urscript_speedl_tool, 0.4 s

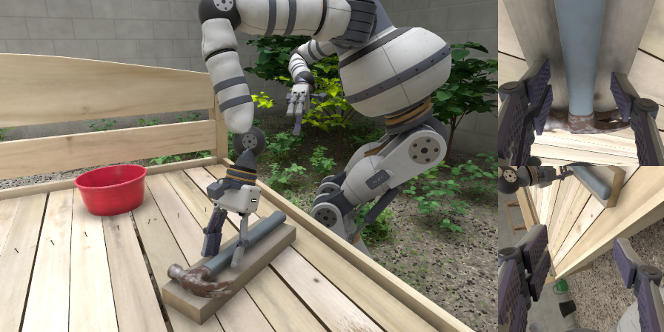R 140 207 995, -24 44 -87, 17 90 41, 60. L -57 389 576, -24 92 -32, 81 0 -59, 56. Camera 470, 0 33 94, 100 1 0

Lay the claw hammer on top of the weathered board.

speedl(in_tool([0.000, 0.000, 0.000, 0.00, 0.00, 0.00]), a=5) # right
rq_move(127) # right
speedl(in_tool([0.000, 0.000, -0.024, 0.00, 0.00, 0.00]), a=5) # left
rq_move(128) # left
